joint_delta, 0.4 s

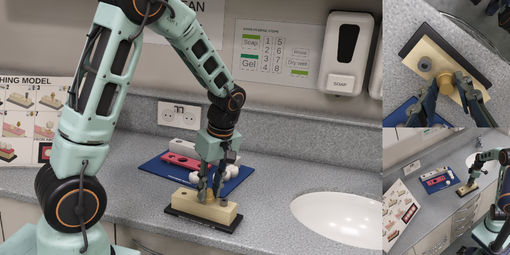R joints 43 15 15 121 9 42 -85, 405 -156 84, 12 13 -98, -76 65 -1, 31. Torso joints 355. Base. Camera -515 -394 639, 88 28 -37, 32 -95 4

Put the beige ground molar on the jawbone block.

R500503500502500495499469 B500500500
